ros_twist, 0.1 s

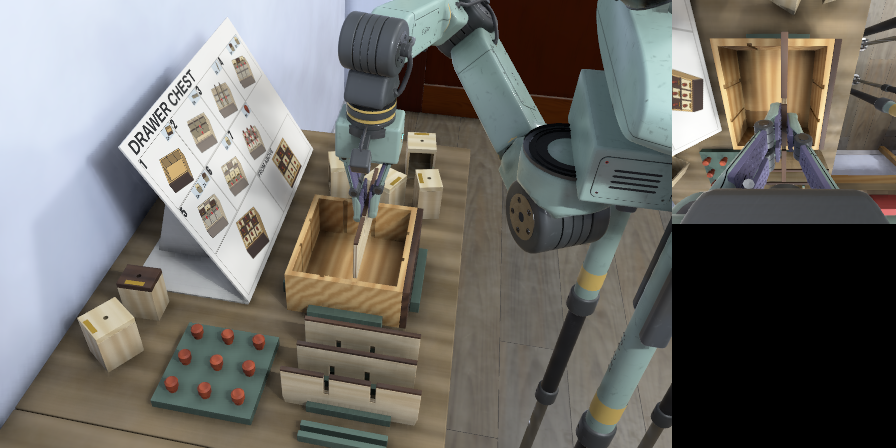R 494 52 145, 0 -1 -100, -100 0 0, 5. Base. Camera 390 759 720, 16 -74 -65, -98 -21 0

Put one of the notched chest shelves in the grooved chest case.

twist: {linear: {x: 0.000, y: -0.001, z: -0.031}, angular: {x: 0.00, y: 0.00, z: 0.00}}
gripper: {position: 0.000}
cmd_vel: {linear: {x: 0.000, y: 0.000}, angular: {z: 0.00}}
